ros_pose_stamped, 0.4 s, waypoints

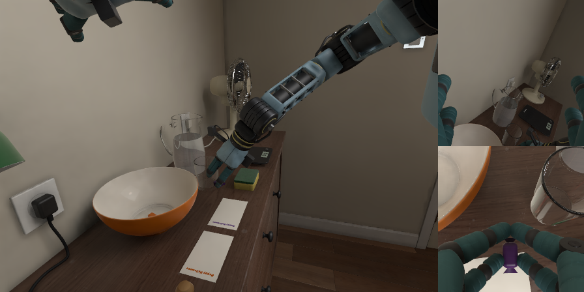R 467 -309 882, 55 -9 -83, -12 -99 3, 0, tips 19 -7 128, 19 7 127, -19 13 130, -19 -15 130. L 501 -55 1270, 49 -87 -7, -82 -48 31, 112, tips 19 66 131, 19 -66 131, -19 -66 131, -19 66 131. Camera 251 245 1193, 32 -88 -34, -94 -33 -4
right_pose: {position: {x: 0.4675, y: -0.3093, z: 0.8823}, orientation: {x: 0.955, y: -0.053, z: 0.289, w: 0.033}}
right_gripper: {position: 0.0000}
right_thumb: {thumb_x: 0.0186, thumb_y: -0.0069, thumb_z: 0.1280}
right_index: {index_x: 0.0186, index_y: 0.0066, index_z: 0.1272}
right_middle: {middle_x: -0.0186, middle_y: 0.0134, middle_z: 0.1303}
right_ring: {ring_x: -0.0186, ring_y: -0.0150, ring_z: 0.1302}
left_pose: {position: {x: 0.5007, y: -0.0552, z: 1.2702}, orientation: {x: 0.682, y: -0.265, z: 0.526, w: 0.433}}
left_gripper: {position: 0.1117}
left_thumb: {thumb_x: 0.0186, thumb_y: 0.0661, thumb_z: 0.1310}
left_index: {index_x: 0.0186, index_y: -0.0662, index_z: 0.1310}
left_middle: {middle_x: -0.0186, middle_y: -0.0662, middle_z: 0.1310}
left_ring: {ring_x: -0.0186, ring_y: 0.0662, ring_z: 0.1310}

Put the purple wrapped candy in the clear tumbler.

right_pose: {position: {x: 0.4813, y: -0.3459, z: 0.9375}, orientation: {x: 0.957, y: -0.137, z: 0.252, w: 0.040}}
right_gripper: {position: 0.0051}
right_thumb: {thumb_x: 0.0186, thumb_y: -0.0098, thumb_z: 0.1296}
right_index: {index_x: 0.0186, index_y: 0.0102, index_z: 0.1294}
right_middle: {middle_x: -0.0186, middle_y: 0.0086, middle_z: 0.1293}
right_ring: {ring_x: -0.0186, ring_y: -0.0102, ring_z: 0.1293}
left_pose: {position: {x: 0.5006, y: -0.0551, z: 1.2702}, orientation: {x: 0.682, y: -0.265, z: 0.526, w: 0.433}}
